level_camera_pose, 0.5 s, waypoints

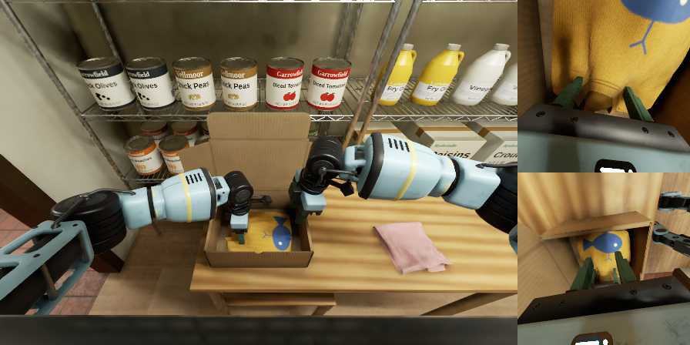R 110 474 329, -14 99 4, 8 5 -100, 40. L -55 614 354, 1 100 -4, -1 -4 -100, 74. Base. Head 0 44. Camera 1439, 0 69 72, 100 0 0
R527619332486599504508505400040 L486653338501600496499496400074 B500500500 E500500

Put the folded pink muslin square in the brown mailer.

L486644338502600496499496400074
